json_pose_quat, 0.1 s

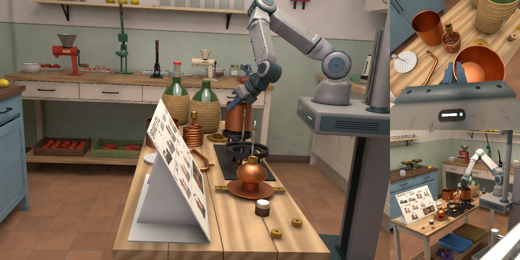R 483 117 956, 56 -44 -70, -62 -79 0, 7. Base. Camera 543 1585 1231, 5 -97 -25, -100 -7 5
{"arm": {"position": [0.483, 0.117, 0.956], "rotation": [0.124, 0.872, -0.302, 0.364], "gripper": 0.007}, "base": [0.000, 0.000, 0.000]}

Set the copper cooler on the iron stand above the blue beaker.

{"arm": {"position": [0.483, 0.117, 0.943], "rotation": [0.132, 0.873, -0.299, 0.362], "gripper": 0.000}, "base": [0.000, 0.000, 0.001]}
